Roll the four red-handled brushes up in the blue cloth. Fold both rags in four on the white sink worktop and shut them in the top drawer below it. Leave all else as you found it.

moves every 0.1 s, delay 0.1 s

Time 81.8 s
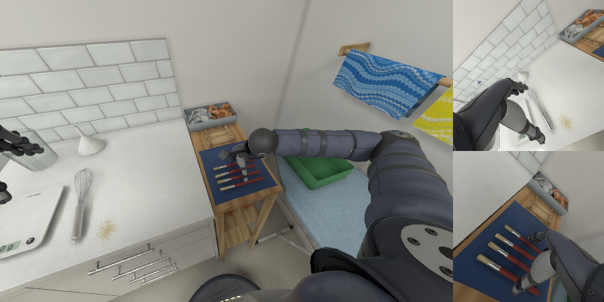C546 R513620344504599490466511593096t515488623i524606624m507606625r490540566l479539560e601569317 L402560294500600500535500406096t515512623i521394624m504394625r487393622l472396602e364549217 E480546

R498501506497501499500
R498502505
R499503504498500499500
R499503503
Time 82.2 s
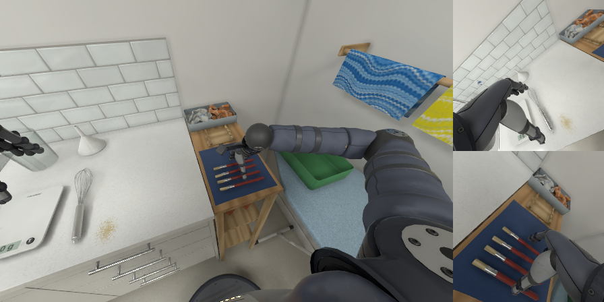C546 R512621346505599487467514593096t515488623i524606624m507606625r490540566l479539560e599569319 L402560294500600500535500406096t515512623i521394624m504394625r487393622l472396602e364549217 E480546

R499502503
R499502503
R500503503
R500503502
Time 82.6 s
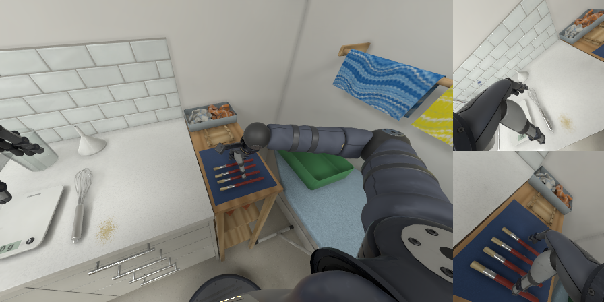C546 R511622348506599485467516593096t515488623i524606624m507606625r490540566l479539560e598569319 L402560294500600500535500406096t515512623i521394624m504394625r487393622l472396602e364549217 E480546

hold
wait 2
R500500500
R500502500
R500504500
